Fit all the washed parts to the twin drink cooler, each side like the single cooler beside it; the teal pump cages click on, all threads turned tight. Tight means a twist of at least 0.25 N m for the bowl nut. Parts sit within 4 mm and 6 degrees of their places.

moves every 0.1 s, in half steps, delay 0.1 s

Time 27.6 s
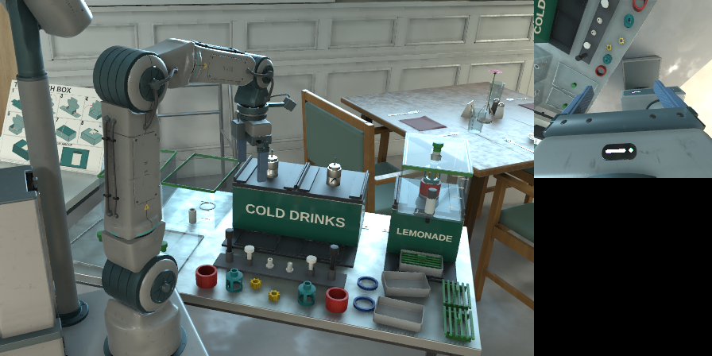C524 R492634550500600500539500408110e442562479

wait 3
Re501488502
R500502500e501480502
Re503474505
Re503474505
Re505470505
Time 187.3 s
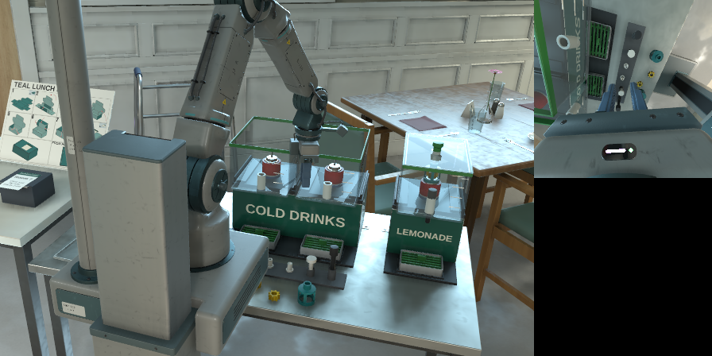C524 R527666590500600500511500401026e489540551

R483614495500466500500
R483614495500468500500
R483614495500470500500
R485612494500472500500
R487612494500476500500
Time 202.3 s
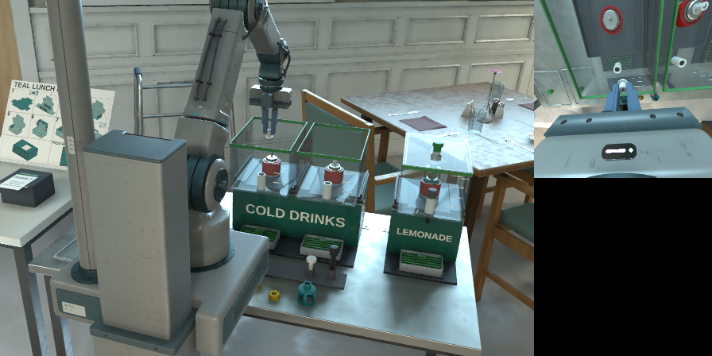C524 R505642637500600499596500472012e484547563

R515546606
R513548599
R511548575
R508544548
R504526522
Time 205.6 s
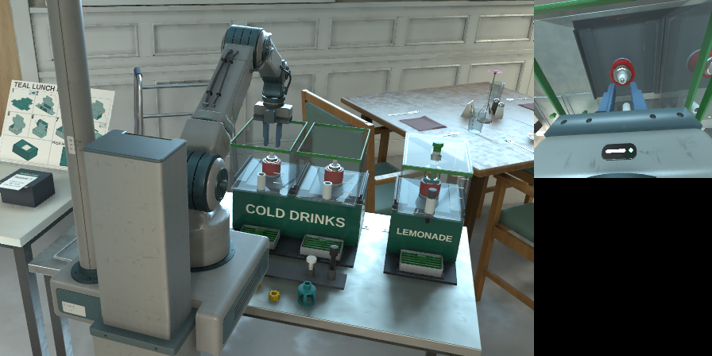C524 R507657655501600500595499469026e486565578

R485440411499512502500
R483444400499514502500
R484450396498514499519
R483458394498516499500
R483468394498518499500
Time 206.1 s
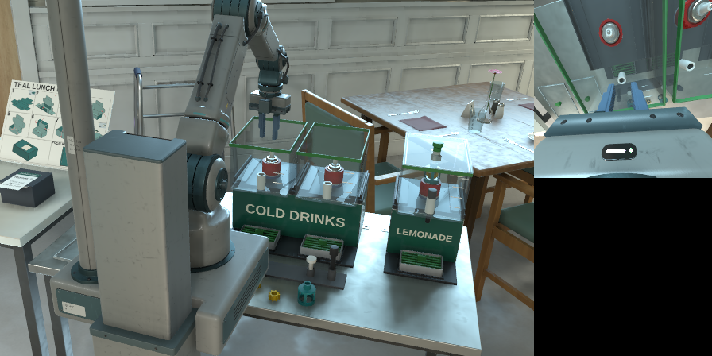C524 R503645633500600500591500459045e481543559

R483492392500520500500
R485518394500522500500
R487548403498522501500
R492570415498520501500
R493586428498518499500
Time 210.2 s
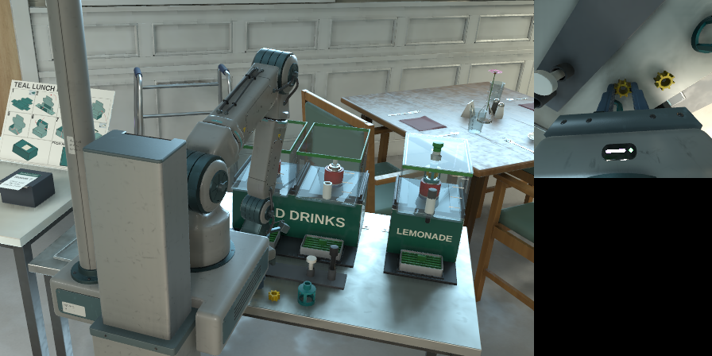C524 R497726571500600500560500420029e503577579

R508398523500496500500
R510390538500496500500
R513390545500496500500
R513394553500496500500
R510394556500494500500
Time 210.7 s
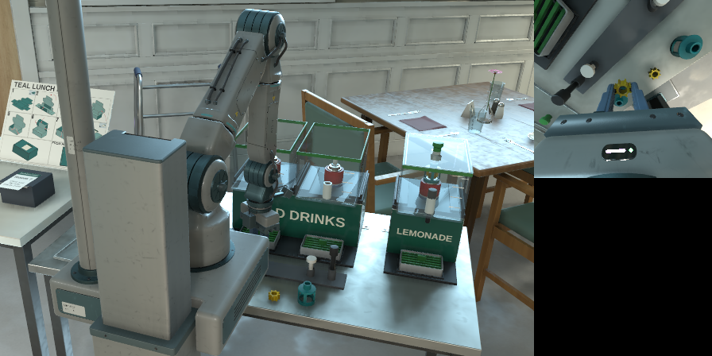C524 R499700579500600500562500422029e491552565

R505394557500494500500
R503394557500494500500
R503396557500494500500e467452446
R503396557500494500500
R503396557500494500500
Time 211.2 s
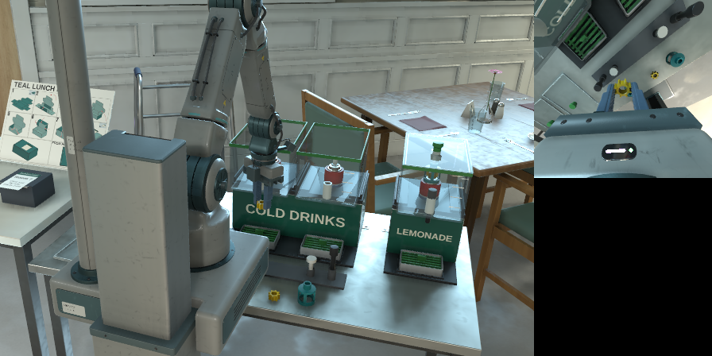C524 R500673593500600500566500425029e480537551

R501396558500492500500
R502400563500492500500
R504406569500492500500
R509422583499492502500
R511440598499492502500
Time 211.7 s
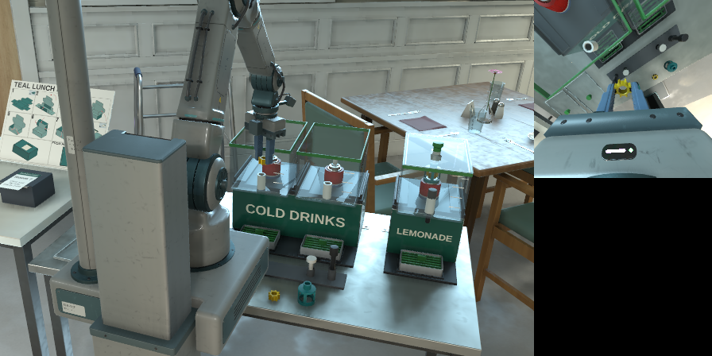C524 R501647610500600500571500429029e476534546

R514474609500492500500
R514502616500492500500
R514526616500492500500
R517536614502494501500
R518544610502494499500
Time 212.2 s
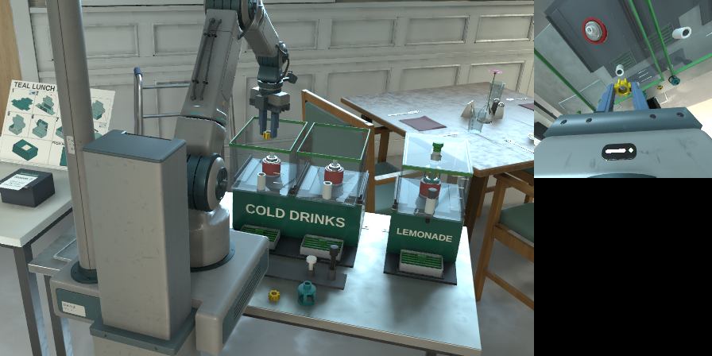C524 R505645638500600499576500435029e481548565

R517548606502494499500
R514554595
R511558575502498501500
R507556543502498501500
R504550516
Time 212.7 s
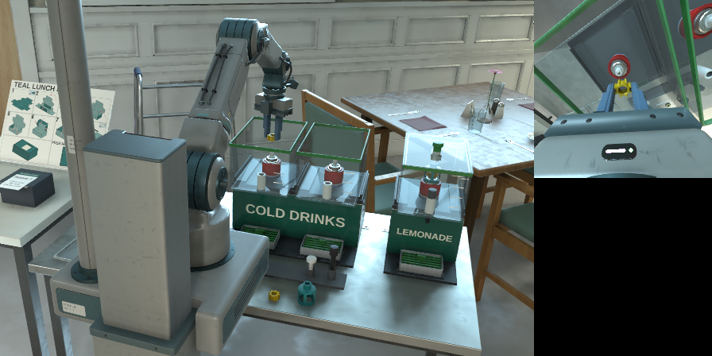C524 R508658661500600499578500437029e485570582

R501530502
hold
hold
hold
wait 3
R500510500
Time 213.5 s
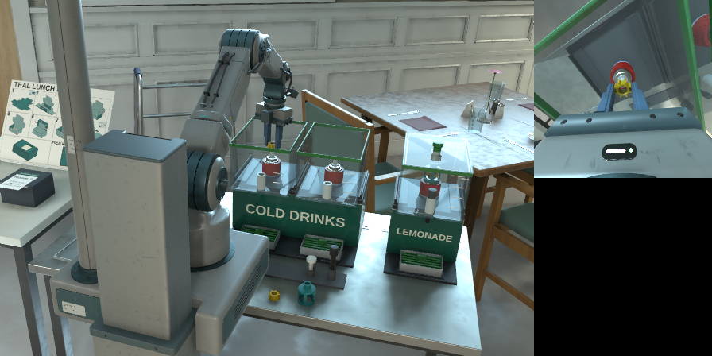C524 R508663662500600500578500438029e485571583

R500518500499500498500
R500516500
R500506500
hold
hold
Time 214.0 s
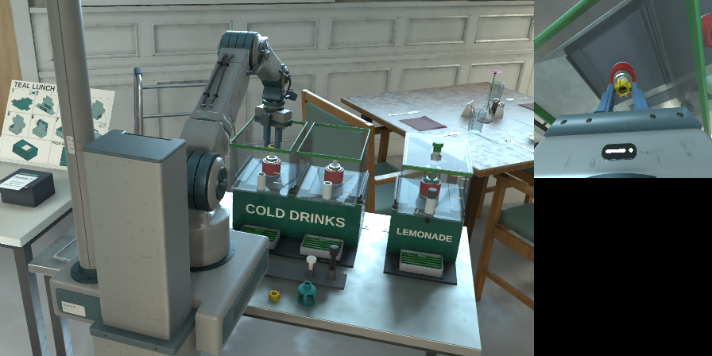C524 R508665662501600500578499438029e484573584

hold
R499502498
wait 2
R500502500
hold
R500504500
R500512500
R500518500
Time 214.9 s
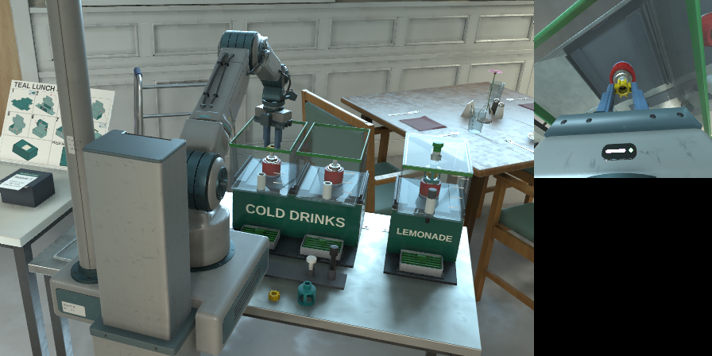C524 R508665661501600500578499438029e484573584

R500518500
hold
hold
R500524500
R500534500
R500542500
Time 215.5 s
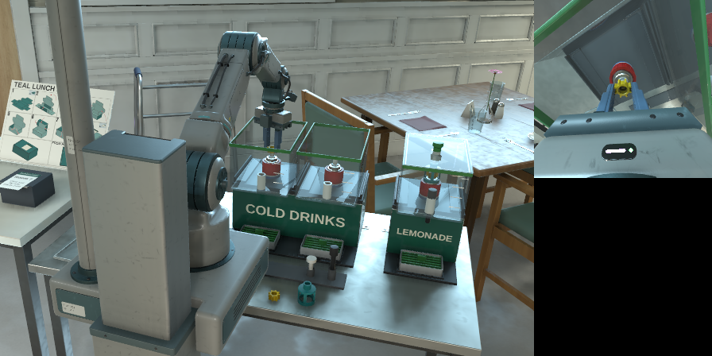C524 R508667661501600500578499438029e485574584

R502538501
R500520500
R500506500
R500504500
hold
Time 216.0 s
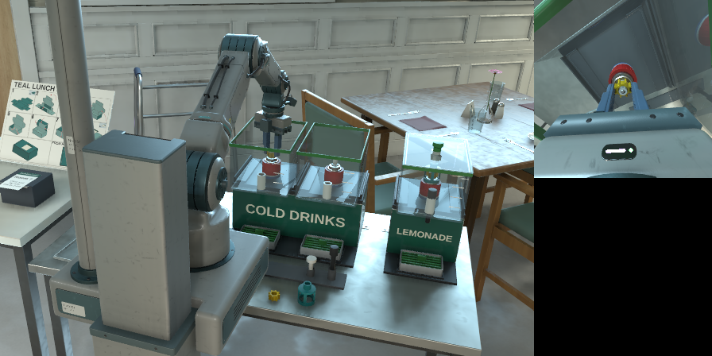C524 R508670661501600500578499438029e485575585

hold
R500504500500500500514
hold
hold
hold
R501486498
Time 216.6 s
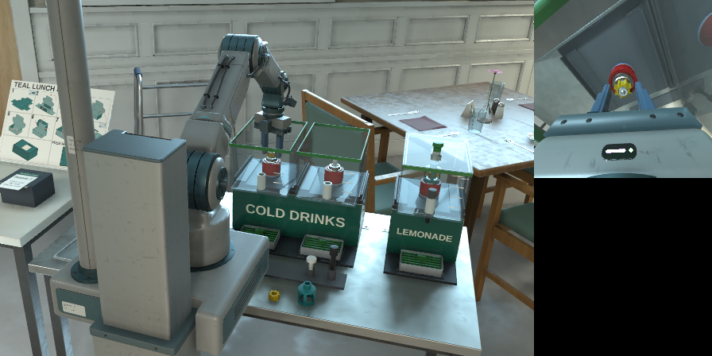C524 R508670662501600500578499438043e485575585

R500466500
R500442485500498500500
R500430461500494500500
R500426432500490500500
R497430412500486500500
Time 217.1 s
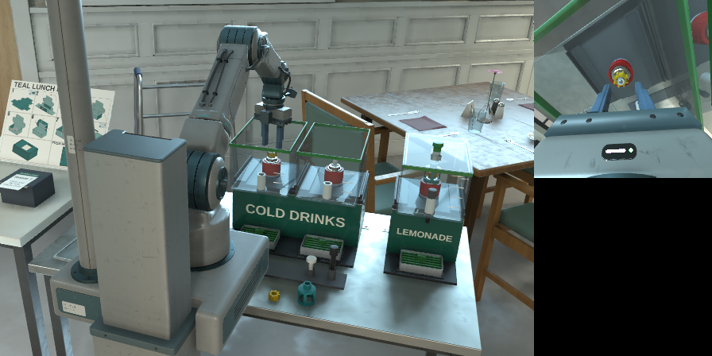C524 R508659657501600500580499440043e484562577

R496438400500484500500
R496444393499482502500
R497452389498482501503
R497464387498480499500
R498486385498478499500
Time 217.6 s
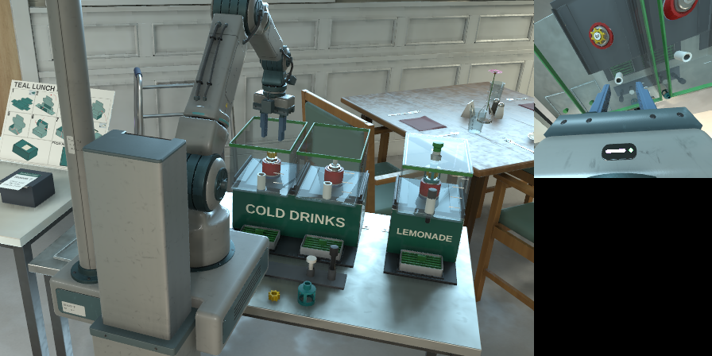C524 R507644630501600500588500452046e481540555

R498514385500476500500
R500544392499476502500
R501566405498478501500
R502580414498480499500
R505588421498480499500
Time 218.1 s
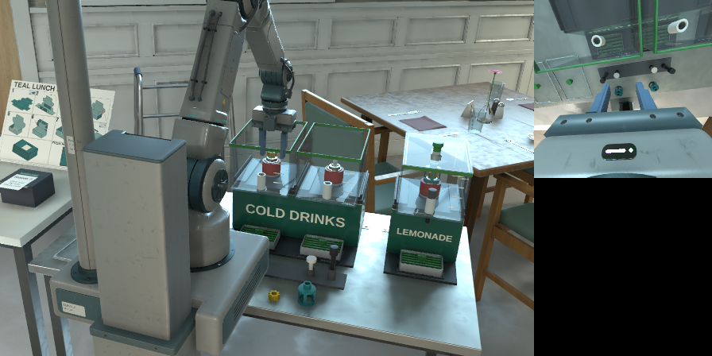C524 R507653604500600500596500471046e482534544

R504592422500480500500
R503594426500482500500
R503596426500482500500
R503594428500482500500
R503594426500484500500
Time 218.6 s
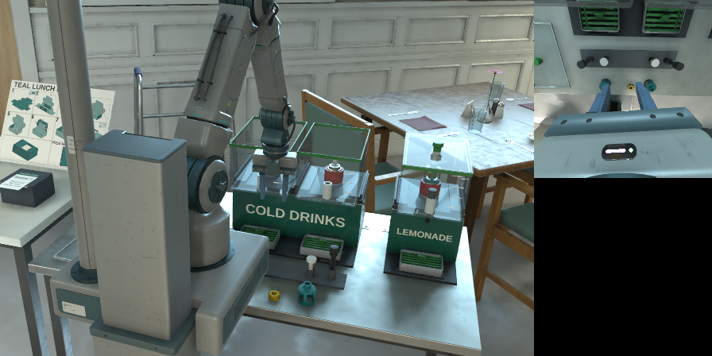C524 R508676584500600500599500487046e492540550

R503594426500484500500
R503594426500484500500
R503594428500486500500
R502598432500488500500
R502602440500488500500
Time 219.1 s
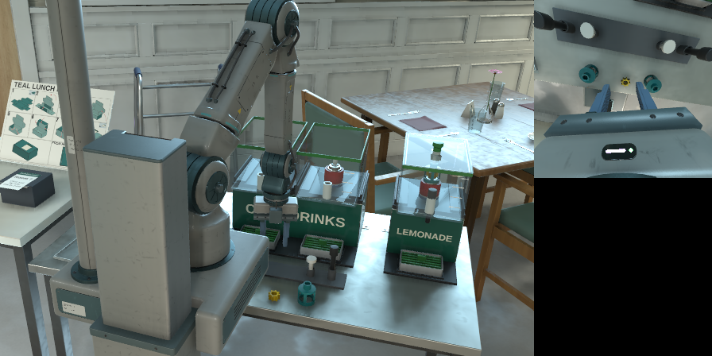C524 R508700566500600500600500501046e505556562

R502594455500490500500
R503576474
R501550490
hold
R500504500
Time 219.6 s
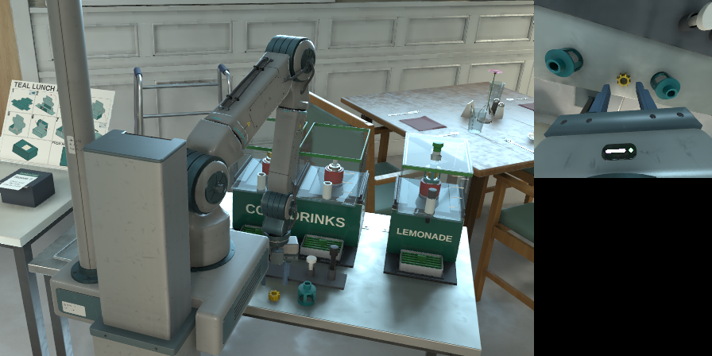C524 R508720558500600500600500506046e513574571

hold
hold
R500500500
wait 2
R502518501500498500500
R502538499
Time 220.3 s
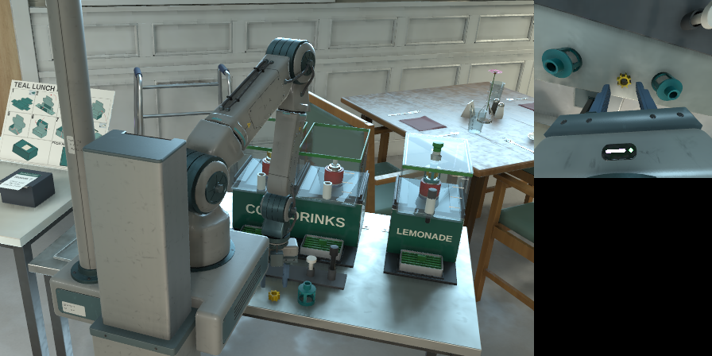C524 R508720557500600500600500506046e513575572

R502546499
R501540498
R500524500
hold
hold
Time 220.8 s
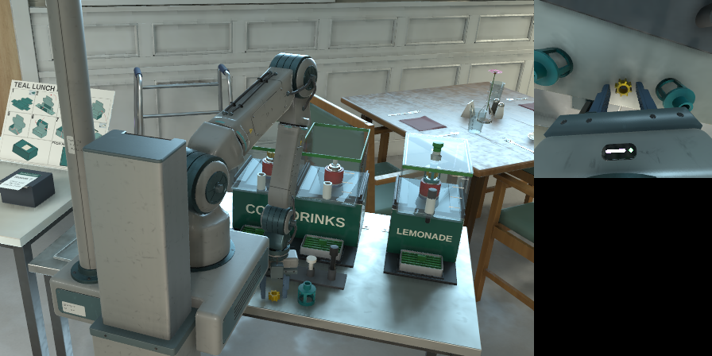C524 R509729557500600500600500507046e515584575

R500500500500500500460
R500500500500500500460
R500500500500500500466
hold
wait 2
R500476500
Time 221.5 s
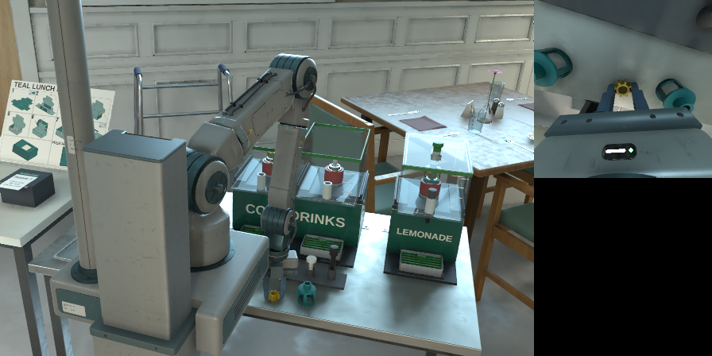C524 R509729557500600500600500507029e515584575

R501450502
R507420512
R515402523
R522394535500498500500
R527398545
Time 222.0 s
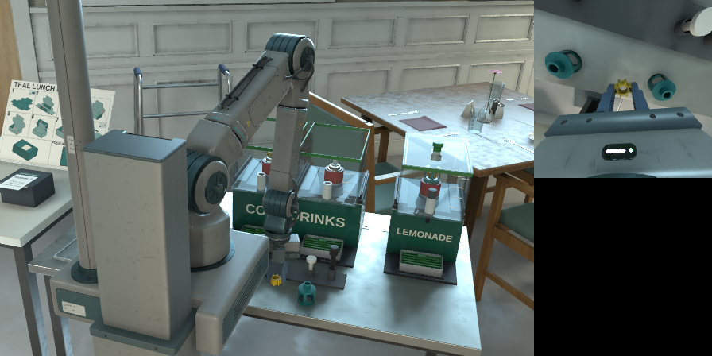C524 R511712561500600500600500507029e510562564

R532402552
R532404556
R532404556
R532404556500498500500
R532404556
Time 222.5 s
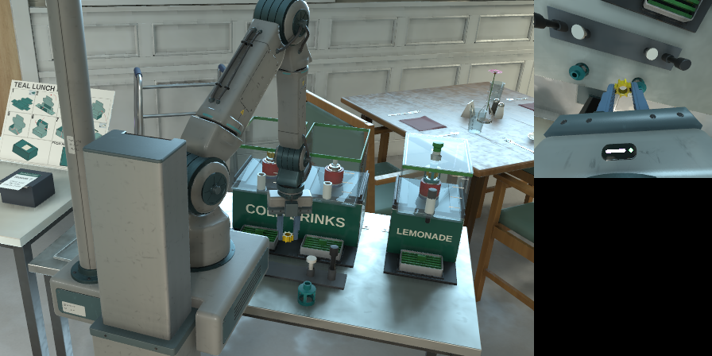C524 R519687574500600500600500508029e504543546

R532406556
R532406556
R532406556
R532406558500498500500
R533408561
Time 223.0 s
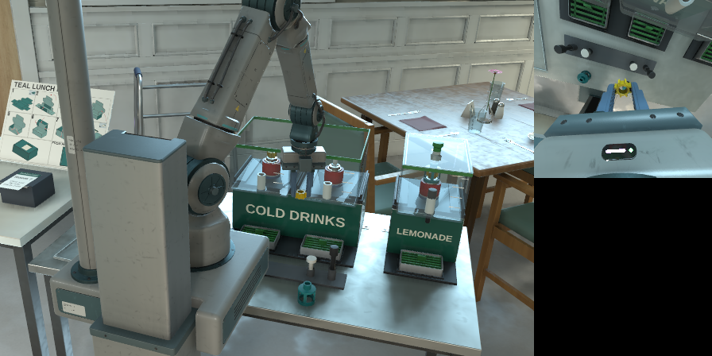C524 R527662588500600500600500509029e499536537

R536414566
R539422572
R542440584500498500500
R547460593
R550488598
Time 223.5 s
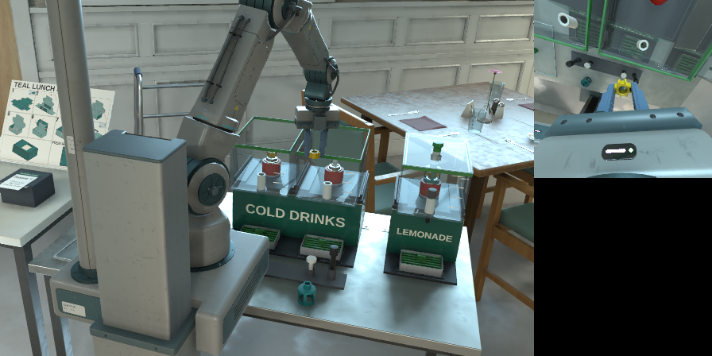C524 R537643607500600500599500510029e501540542

R550508600
R549526602
R548536600
R548544598
R545548593
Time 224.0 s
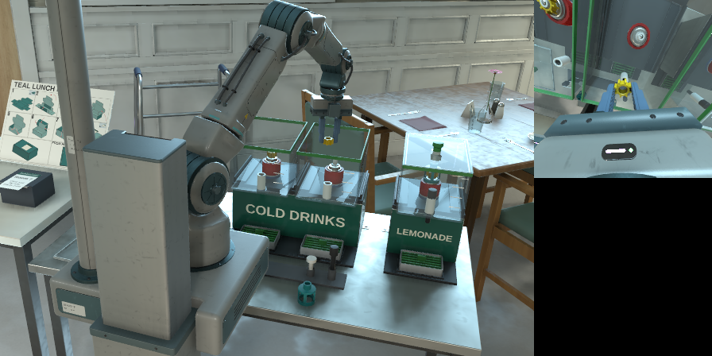C524 R549647632500600499599500510029e511560562

R538552581502498501500
R530556564
R517554536
R507546514
R501526502
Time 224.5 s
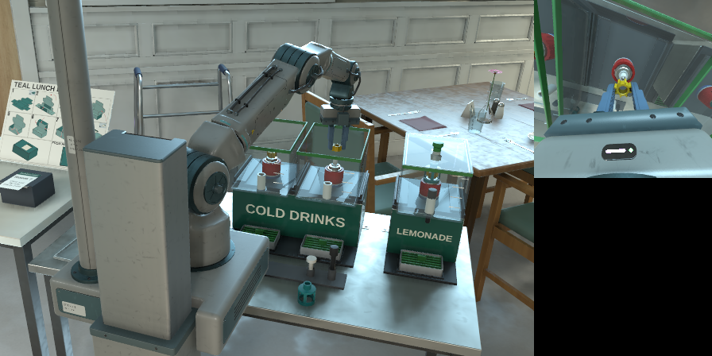C524 R556661648499600500599501511029e515581573

R501510498
hold
hold
hold
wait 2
R500510500501500498500
